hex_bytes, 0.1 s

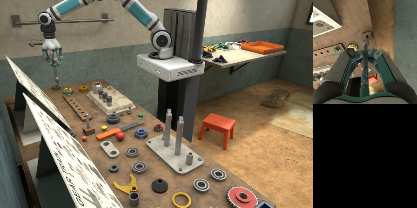R -586 408 1288, 0 100 -1, 56 1 83, 8, tips 0 -12 146, 12 -4 146, 8 10 146, -7 10 146, -11 -3 147. Base. Camera 572, 2 45 89, 100 -4 0

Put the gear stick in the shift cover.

6E384A79A80080080FFFF800800800800800800800800800800800800800800800800800800
